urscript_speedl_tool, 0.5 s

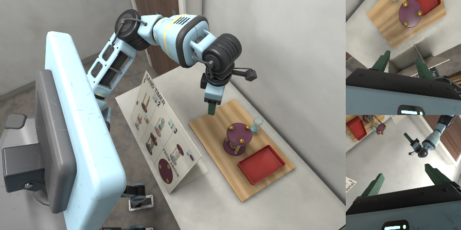R -11 462 -61, 41 11 91, -73 -55 40, 110. L 78 566 366, -1 100 0, -31 0 -95, 68. Base. Camera 886, -9 86 50, 100 10 0

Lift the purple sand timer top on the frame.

speedl(in_tool([0.050, -0.067, 0.192, -0.06, 0.23, 1.73]), a=5) # right
rq_move(0) # right
speedl(in_tool([0.125, -0.008, 0.138, 0.00, 0.00, 0.12]), a=5) # left
rq_move(181) # left
set_base([0.000, 0.000, 0.000])
